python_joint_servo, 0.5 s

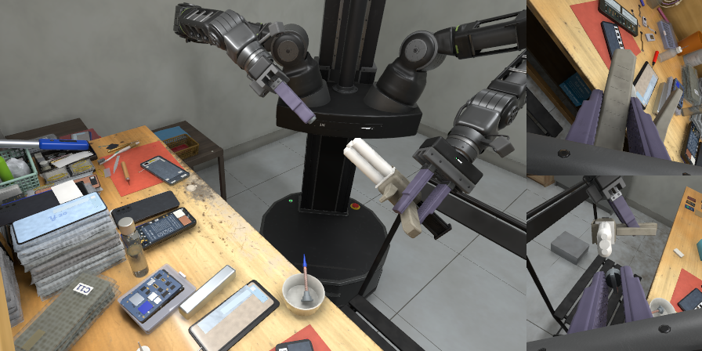R joints 93 60 106 128 134 -43 -65, 480 -136 290, 44 73 -53, 87 -19 46, 17. L joints 49 49 60 110 107 -14 46, 641 64 180, 58 -57 -58, -24 -80 55, 28. Torso joints 528. Camera 1136 -153 599, -81 -9 -58, -12 99 1
right.servo_j([1.624, 1.051, 1.854, 2.240, 2.334, -0.745, -1.130])
right.gripper.move(0.017)
left.servo_j([0.849, 0.852, 1.044, 1.916, 1.865, -0.237, 0.806])
left.gripper.move(0.028)
torso.move(0.528)

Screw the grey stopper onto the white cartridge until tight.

right.servo_j([1.448, 1.042, 1.718, 2.233, 2.271, -0.642, -1.169])
right.gripper.move(0.000)
left.servo_j([0.854, 0.856, 1.053, 1.916, 1.873, -0.245, 0.799])
left.gripper.move(0.000)
